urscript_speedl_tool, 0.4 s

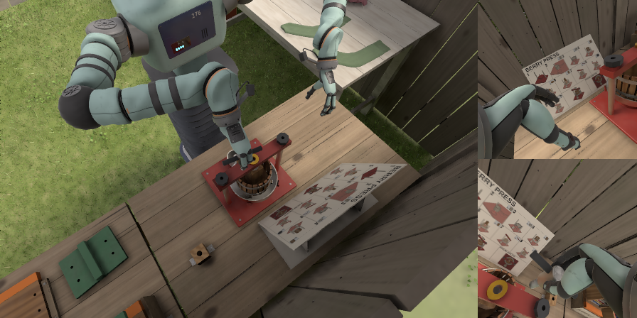R -21 595 294, -1 100 -1, 37 0 -93, 20, tips 13 21 104, 19 54 105, 3 54 105. L 224 714 543, -33 92 -20, -52 0 85, 70, tips 13 2 105, 18 -80 106, 3 -81 106. Base. Camera 966, -5 90 43, 100 5 0

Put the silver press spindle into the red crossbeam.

speedl(in_tool([0.097, -0.075, 0.045, -0.01, -0.01, 0.17]), a=5) # right
rq_move(236) # right
set_thumb([0.000, 0.000, 0.000]) # right
set_index([0.000, 0.000, 0.000]) # right
set_middle([0.000, 0.000, 0.000]) # right
speedl(in_tool([-0.001, 0.000, 0.000, 0.00, 0.00, 0.00]), a=5) # left
rq_move(33) # left
set_thumb([0.000, 0.000, 0.000]) # left
set_index([0.000, 0.000, 0.000]) # left
set_middle([0.000, 0.000, 0.000]) # left
set_base([0.000, 0.000, 0.000])
